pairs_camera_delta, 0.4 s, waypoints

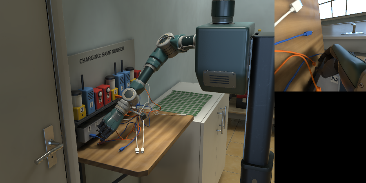R -155 210 1350, -59 71 38, -19 34 -92, 9, tips 15 30 125, 15 63 125, 6 43 75, -10 40 66, -21 39 60. Base. Camera 625, -3 -96 -29

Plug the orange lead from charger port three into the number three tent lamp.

position x=+1 y=+8 z=+4 rotation rx=+0.2 ry=+0.1 rz=-0.4 grip=-1 thumb thumb_x=+0 thumb_y=+0 thumb_z=-1 index index_x=+0 index_y=+0 index_z=+0 middle middle_x=+0 middle_y=+0 middle_z=-1 ring ring_x=+0 ring_y=+0 ring_z=+0 little little_x=+0 little_y=+1 little_z=-1 | base forward=+0 left=+0 turn_left=+0.0
